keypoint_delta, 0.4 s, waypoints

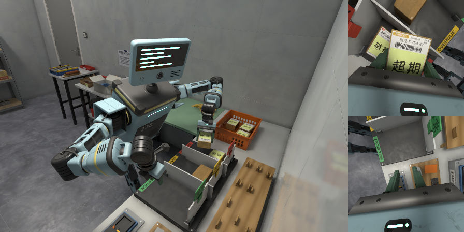R -47 595 552, 20 94 28, 81 0 -58, 34. L 224 706 987, -7 94 -33, -98 0 20, 81. Base. Camera 885, 2 48 88, 100 -4 0

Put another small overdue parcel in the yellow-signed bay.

R500500500500499500500499499 L401500371490498545450499478 B500500500
